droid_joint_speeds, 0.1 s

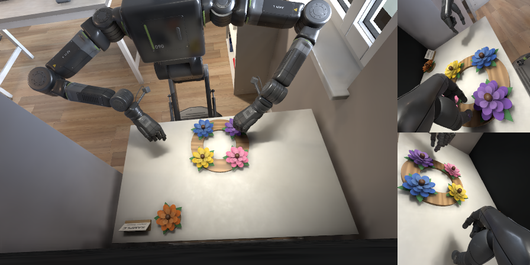R joints 71 54 -96 129 -137 49 -140, 350 -103 106, 0 0 -100, 66 75 0, 32, tips 15 14 124, 15 79 125, 7 43 74, -10 40 66, -22 39 59. L joints 59 78 -82 115 101 -42 -48, 344 271 94, 0 0 -100, -32 95 0, 7, tips 15 -31 124, 15 -62 125, 7 -44 64, -10 -42 57, -22 -41 52. Torso joints 313. Base. Camera 786 154 868, -49 -8 -87, 4 99 -12

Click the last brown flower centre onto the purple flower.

[0.02, 0.01, 0.01, 0.02, 0.02, 0.02, 0.00, 0.67, 0.000, 0.000, 0.000, 0.000, 0.000, 0.000, 0.000, 0.000, 0.000, 0.000, 0.000, 0.000, 0.000, 0.000, 0.000, 0.53, -0.16, -0.35, -0.59, 0.11, 0.10, 0.36, 0.73, 0.001, 0.044, -0.003, 0.000, -0.046, -0.003, -0.005, 0.005, 0.024, 0.000, 0.007, 0.016, -0.001, 0.004, 0.013, -0.008, 0.000, 0.000, 0.00]
